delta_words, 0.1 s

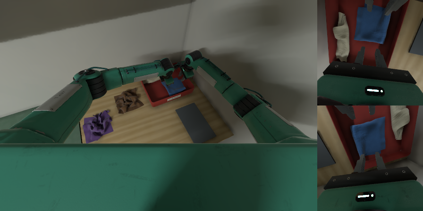R 161 668 612, -15 96 22, -37 -26 89, 30. L 61 670 572, 10 94 32, 38 26 -89, 30. Base. Head 0 60. Camera 814, 0 87 50, 100 0 0

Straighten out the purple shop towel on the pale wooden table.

R left 4 up 2 away 1 L left 4 up 3 away 1 B500500500 E500500
